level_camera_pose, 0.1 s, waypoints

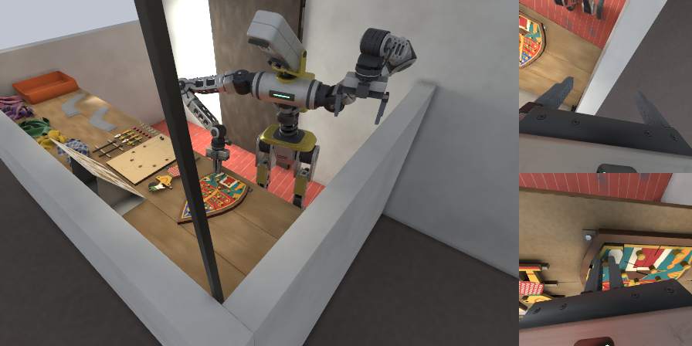R -225 916 1066, -10 95 -28, 94 0 -35, 11. L 292 421 744, 0 100 0, 91 0 -41, 110. Base. Camera 960, -1 66 75, 100 1 0
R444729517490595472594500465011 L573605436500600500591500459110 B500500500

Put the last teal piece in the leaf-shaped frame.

R444729517490596472593500464000
